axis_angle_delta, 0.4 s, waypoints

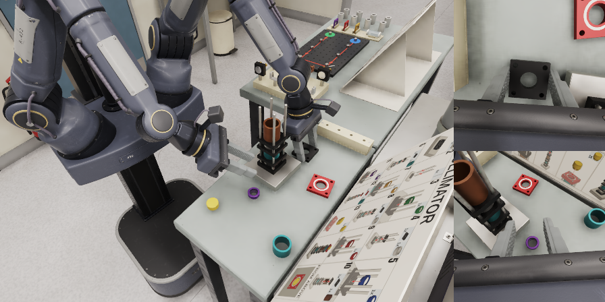R 504 78 121, 49 59 -64, 77 -64 0, 38. L 515 287 15, 25 3 -97, 12 -99 0, 53. Base. Camera 834 -220 630, -56 41 -72, 67 74 -9

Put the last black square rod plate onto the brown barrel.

right position: 0.0 0.0 0.0
left position: -6.9 4.4 8.5; rotation: -0.04 -0.12 -0.99 0.6; gripper: 4.3
base: 0.0 0.0 0.0
